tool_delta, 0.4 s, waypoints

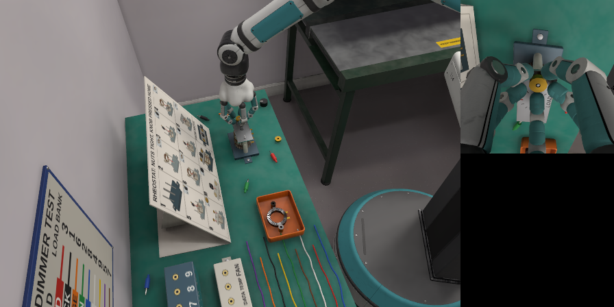R -32 789 767, 0 100 0, 82 0 -57, 24, tips 0 -20 147, 20 -6 147, 12 16 146, -12 16 146, -20 -6 147. Camera 884, -6 78 62, 100 7 0

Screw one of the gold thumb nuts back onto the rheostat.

R500501500500500479501t500501499i500500500m500500500r500501500l501500500
